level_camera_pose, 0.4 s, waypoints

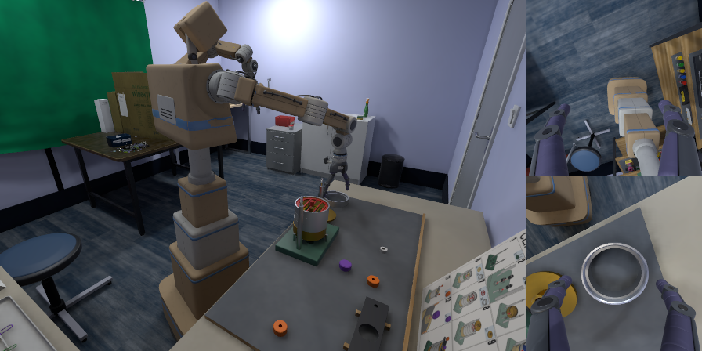R 326 523 1068, 0 100 0, 86 0 51, 126, tips 0 -72 146, 0 71 147. L -73 237 1539, 0 100 0, 62 0 -78, 126, tips 0 75 146, 0 -74 147. Base. Camera 590, 0 38 92, 100 0 0
R582631517500600500586500551126t500500500i500500500 L482559635500600500562500422126t500500500i500500500 B500500500

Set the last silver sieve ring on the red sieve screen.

R582638517500600500586500551126
